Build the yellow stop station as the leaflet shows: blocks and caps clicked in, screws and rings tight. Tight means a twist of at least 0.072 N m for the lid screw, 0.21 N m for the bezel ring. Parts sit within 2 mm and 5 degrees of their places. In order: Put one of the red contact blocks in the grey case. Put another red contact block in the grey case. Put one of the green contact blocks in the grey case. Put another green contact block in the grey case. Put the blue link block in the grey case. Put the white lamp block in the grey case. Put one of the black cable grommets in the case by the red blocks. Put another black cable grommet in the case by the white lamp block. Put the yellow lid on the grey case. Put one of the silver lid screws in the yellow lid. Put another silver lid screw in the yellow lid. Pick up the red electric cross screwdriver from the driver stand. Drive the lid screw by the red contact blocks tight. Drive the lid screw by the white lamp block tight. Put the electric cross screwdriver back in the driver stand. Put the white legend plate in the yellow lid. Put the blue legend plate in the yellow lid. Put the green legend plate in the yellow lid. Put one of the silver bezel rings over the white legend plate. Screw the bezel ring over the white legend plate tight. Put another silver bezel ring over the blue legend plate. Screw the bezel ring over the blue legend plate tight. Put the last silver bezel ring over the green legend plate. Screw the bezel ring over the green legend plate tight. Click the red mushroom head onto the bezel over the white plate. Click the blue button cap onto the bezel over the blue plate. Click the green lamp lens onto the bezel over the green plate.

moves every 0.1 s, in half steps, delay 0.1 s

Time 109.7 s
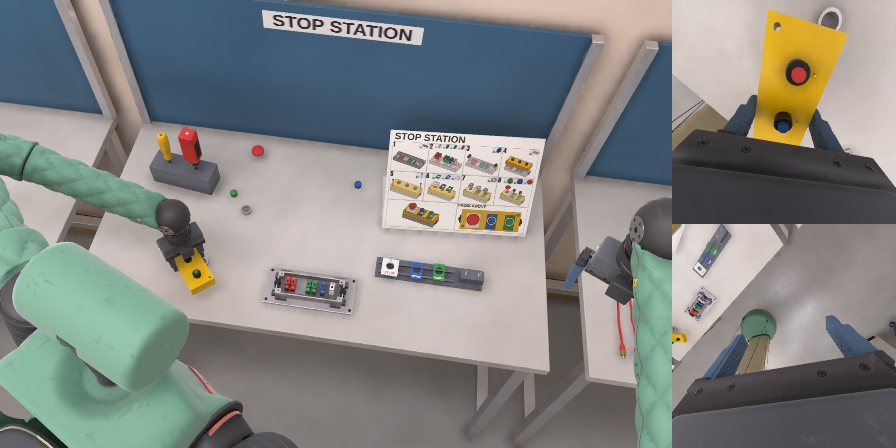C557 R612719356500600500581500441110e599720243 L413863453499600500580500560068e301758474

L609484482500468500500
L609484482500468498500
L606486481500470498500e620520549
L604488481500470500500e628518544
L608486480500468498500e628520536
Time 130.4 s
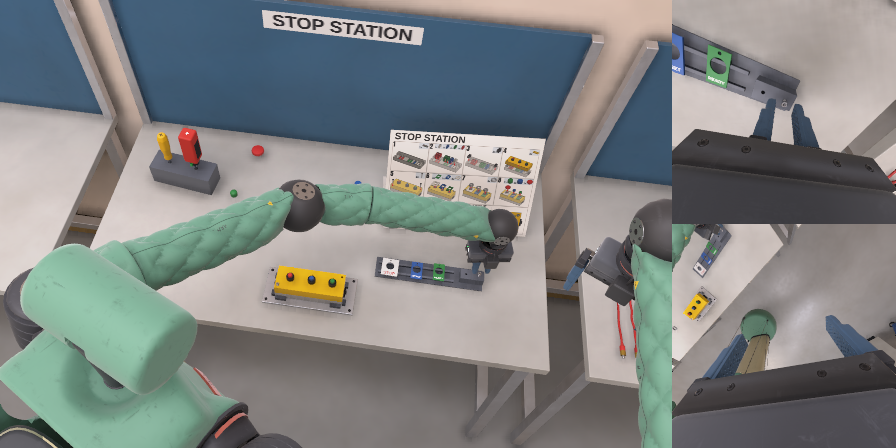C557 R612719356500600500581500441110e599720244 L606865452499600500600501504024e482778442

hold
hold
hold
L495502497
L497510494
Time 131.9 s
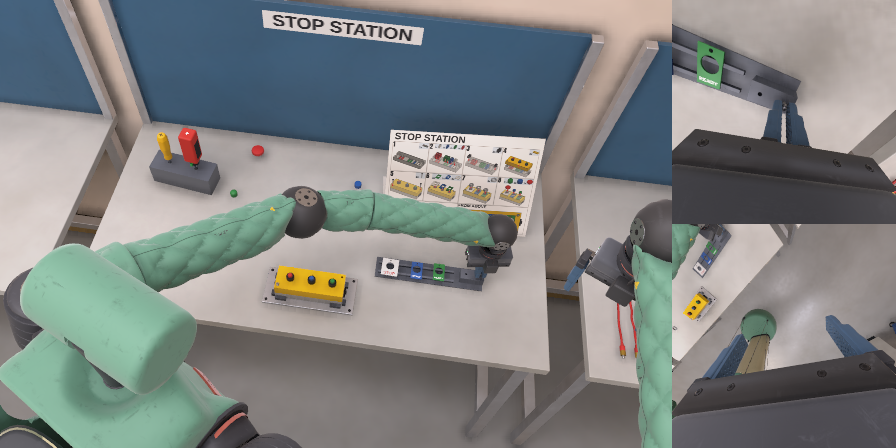C557 R612719356500600500581500441110e599720244 L606869450499600500600501503008e483780440

L496476501
L496458501
L496446499
L493440497
L471442496
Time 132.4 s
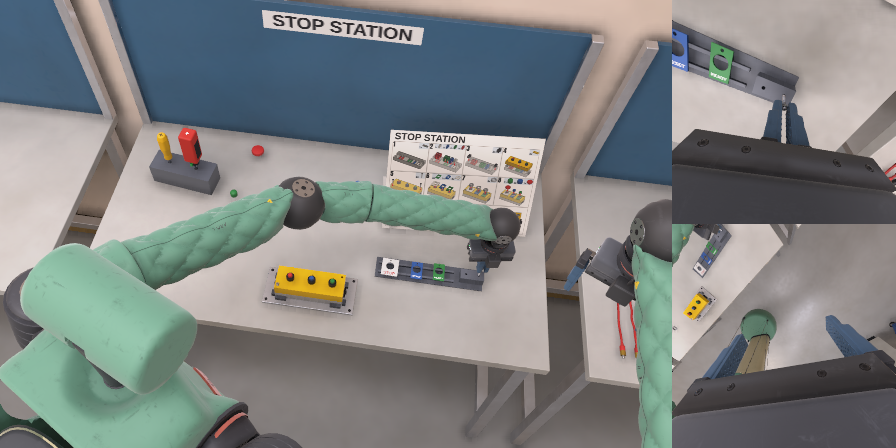C557 R612719356500600500581500441110e599720244 L606859450499600500600501503008e481774444

L443448496
L416462494
L398476490
L390482492
L392488491
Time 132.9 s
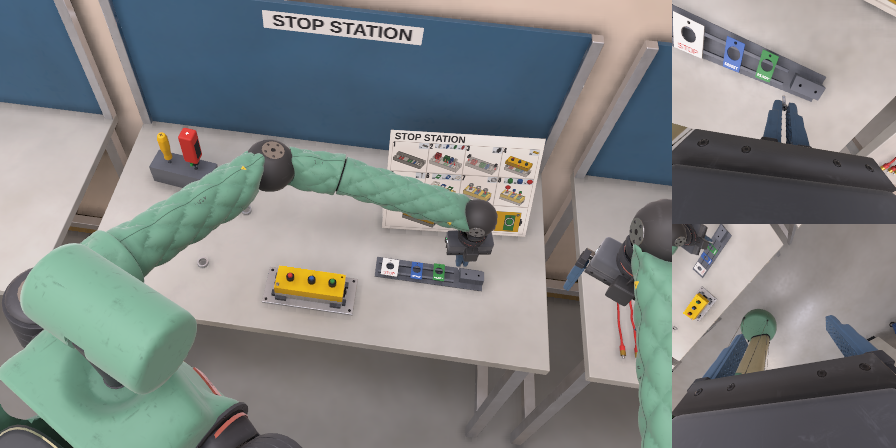C557 R612719356500600500581500441110e599720244 L584850449500600501600500503008e460767467

L392490491
L393490489
L391488489
L388486492
L386486492
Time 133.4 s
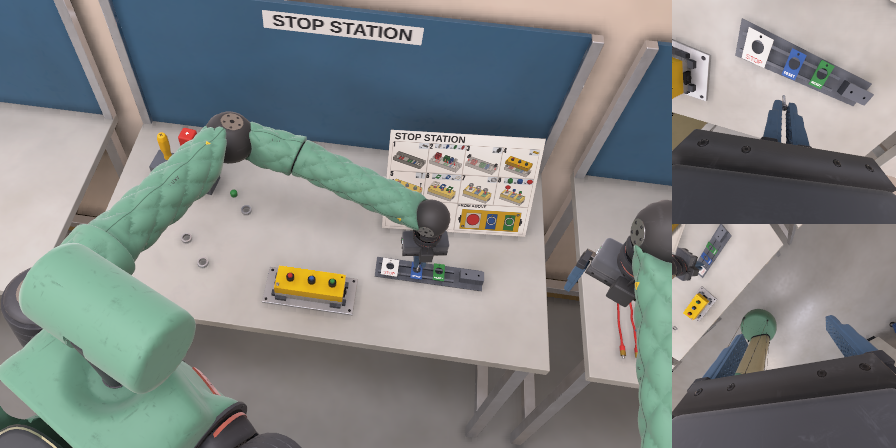C557 R613719356500600500581500441110e599720243 L555847446500600501600500503008e436764482

L387488490
L389490490
L386492492e423492529
L385496490
L391500489
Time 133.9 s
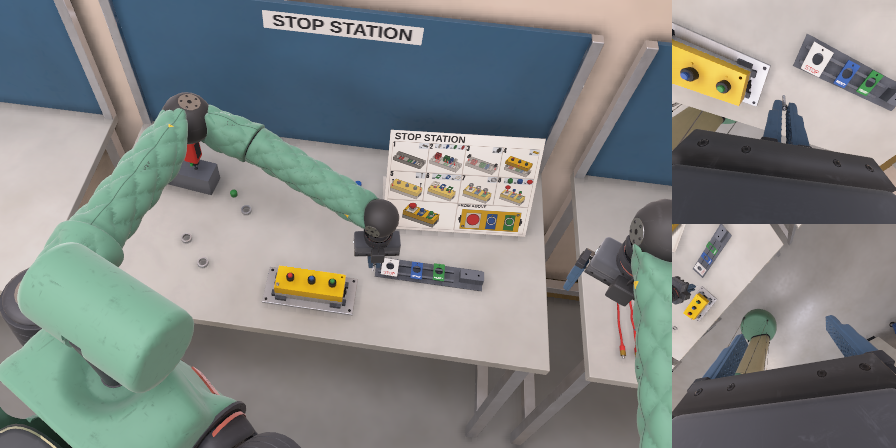C557 R612719356500600500581500441110e599720243 L526845443500600501600500503008e412761492

L410514491
L435526495
L464530499
L486526500
L496516499
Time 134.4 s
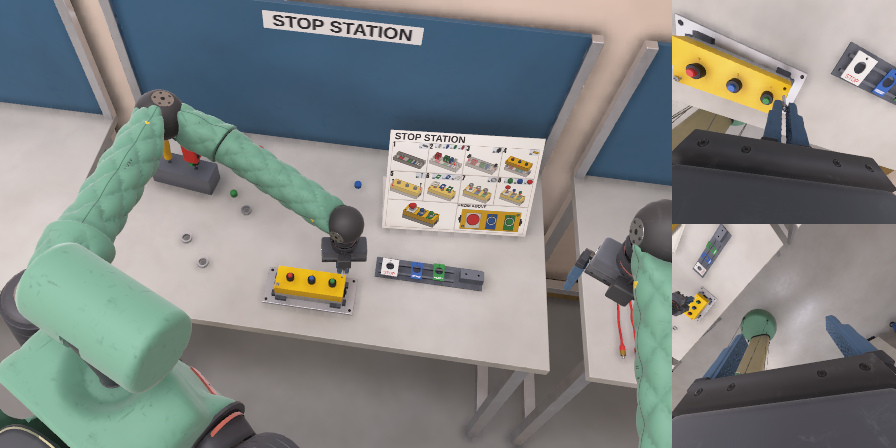C557 R612719356500600500581500441110e599720243 L511851442499600500600501503008e401764494

L498506498
L498502498
hold
L496498501
hold
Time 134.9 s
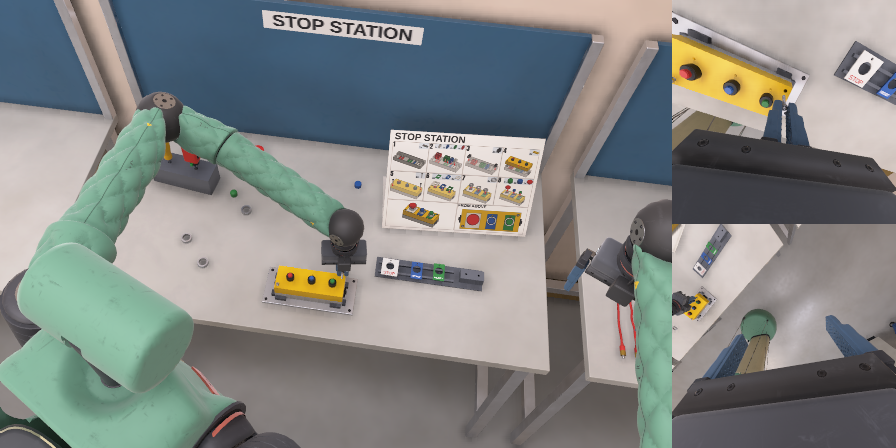C557 R612719356500600500581500441110e599720243 L511853442499600500600501504008e400765494

hold
hold
L499498506
L500500512
L497504508
L496506503
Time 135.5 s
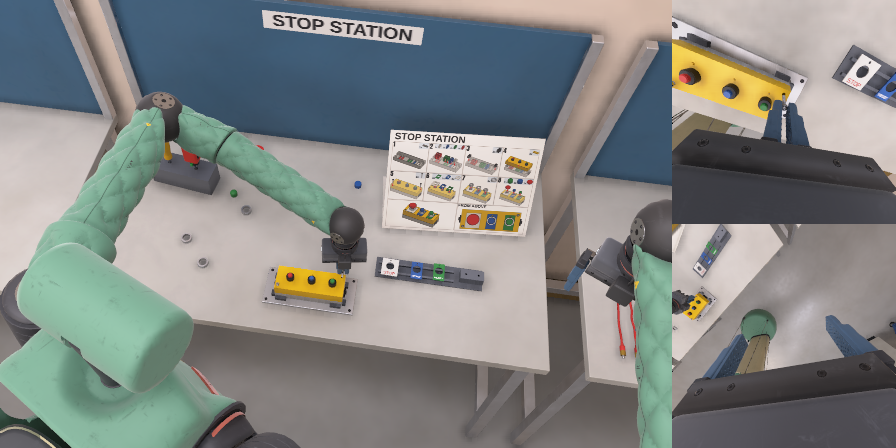C557 R612719356500600500581500441110e599720243 L512854444499600500600501504008e400765494

L498504500
hold
L496500501
L494500501
L493498497
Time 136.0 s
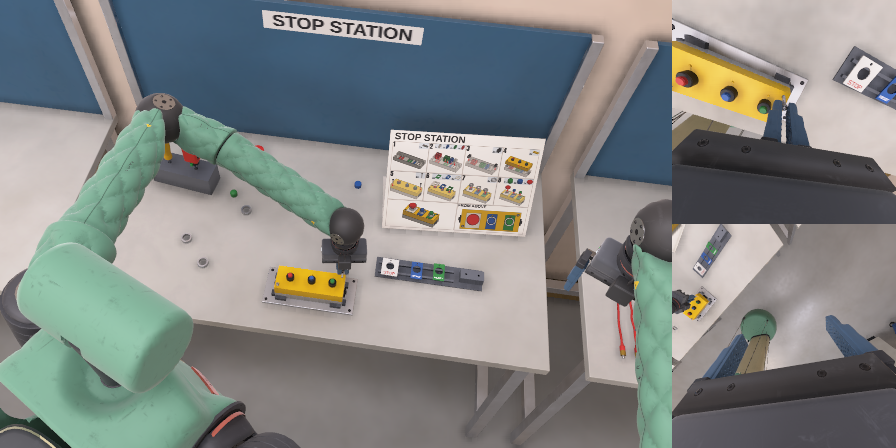C557 R612719356500600500581500441110e599720243 L511855444499600500600501504008e400766494

L493498495
L497500496
L500500498
L500502500
L496506503
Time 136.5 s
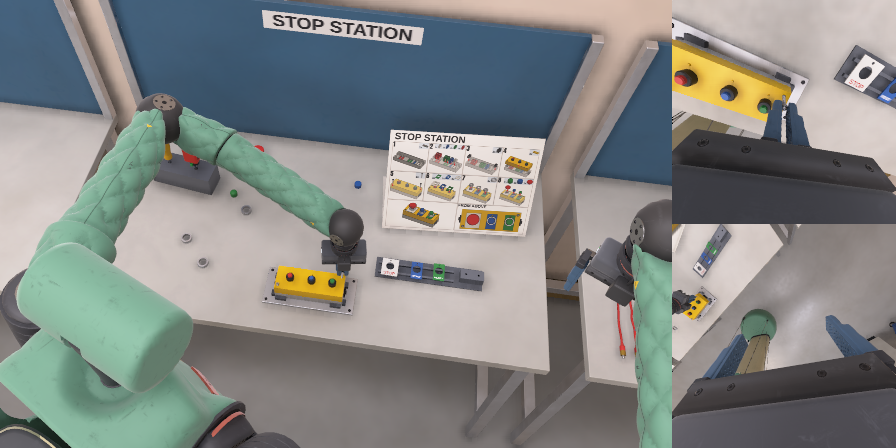C557 R612719356500600500581500441110e599720243 L512855443499600500600501504008e400766494

hold
hold
hold
L498510498
L496522499
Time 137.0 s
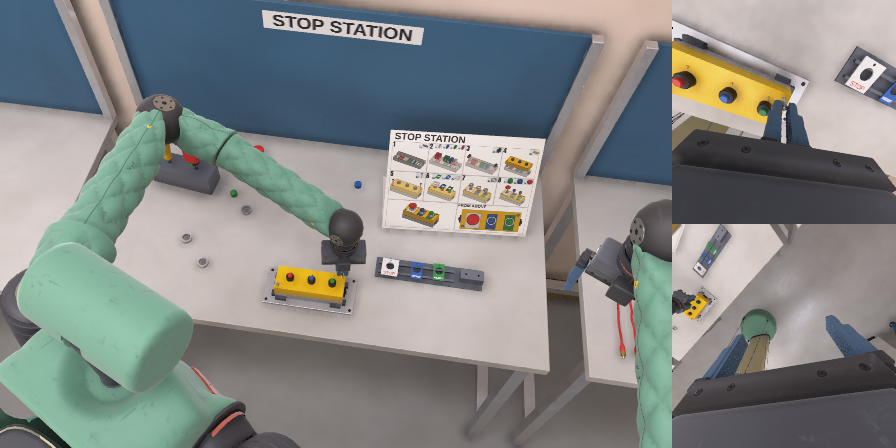C557 R612719356500600500581500441110e599720243 L511857444499600500600501504008e400767494

L496524499
L498518500
L498512500
L498506500500500498514
L498500500500500498508
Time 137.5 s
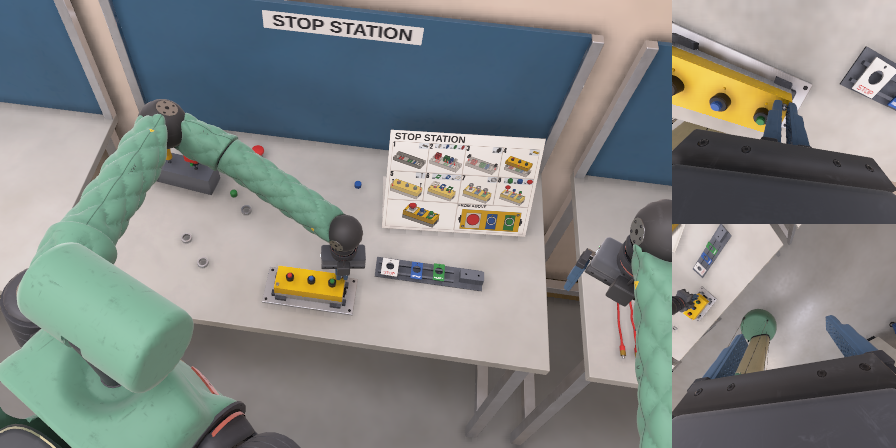C557 R612719356500600500581500441110e599720243 L511862444500600500600500503008e400770493

hold
hold
L498496498
L498486498e516492498
L498476498
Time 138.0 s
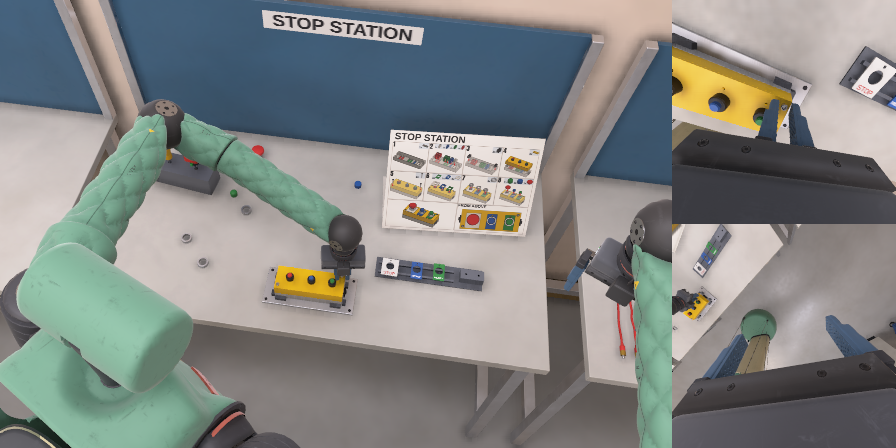C557 R612719356500600500581500441110e599720243 L511861444500600500600500504016e401769493

L498468500
L494464503
L476454516500502500500
L454446533500504500540
L434448550500504500540
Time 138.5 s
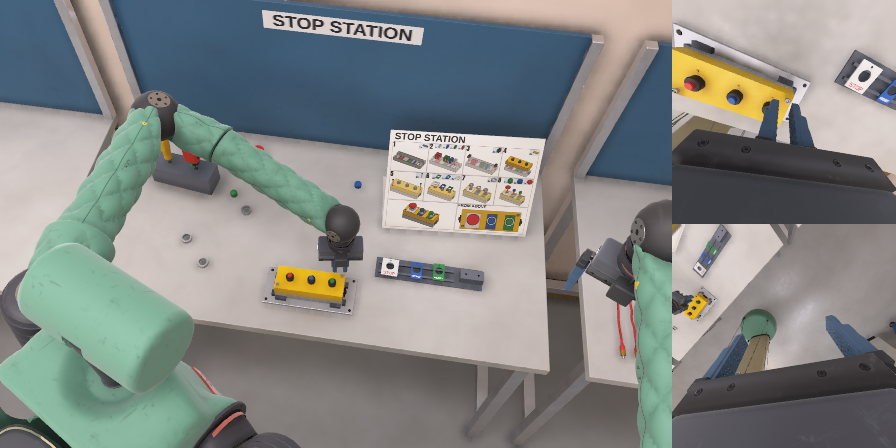C557 R613719356500600500581500441110e599720243 L507851447500600500600500502016e393762495

L422458560500506500540
L417464567500506500540e412474507
L415466569500506502500e410468505
L415466567500506502500
L417466567500504500500
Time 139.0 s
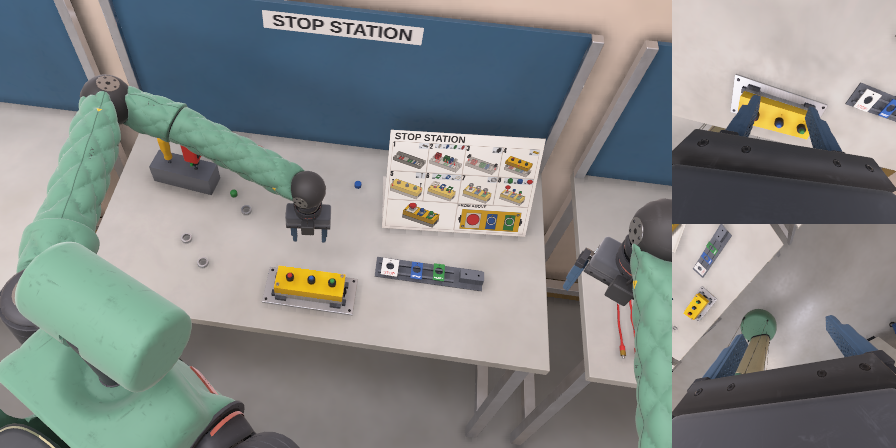C557 R612719356500600500581500441110e599721243 L485841465500600500600500496064e366754497

L417464567500504500500
L417466567500506502500
L415466569500506502500e415480484
Re503492510 L415468571500506500500e419480481
L415470571500506500500e422482479
